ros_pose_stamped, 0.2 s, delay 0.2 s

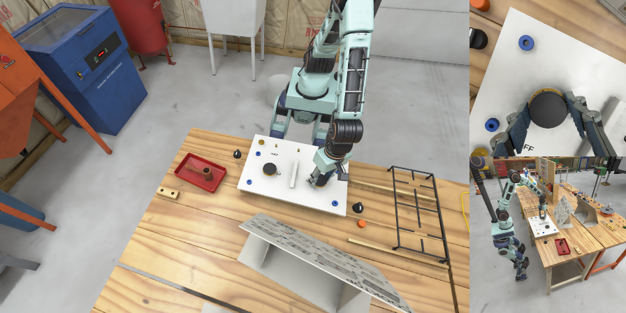R 472 91 947, -1 0 -100, 64 -77 0, 54. Base. Camera 940 -48 1717, -52 -22 -82, -29 95 -6
pose: {position: {x: 0.4720, y: 0.0907, z: 0.9472}, orientation: {x: 0.941, y: 0.339, z: -0.005, w: 0.001}}
gripper: {position: 0.0542}
base: {forward: 0.0000, left: 0.0000, turn_left: 0.000}

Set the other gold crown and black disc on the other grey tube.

pose: {position: {x: 0.4720, y: 0.0906, z: 0.9444}, orientation: {x: 0.941, y: 0.339, z: -0.004, w: 0.001}}
gripper: {position: 0.0467}
base: {forward: 0.0000, left: -0.0001, turn_left: 0.000}
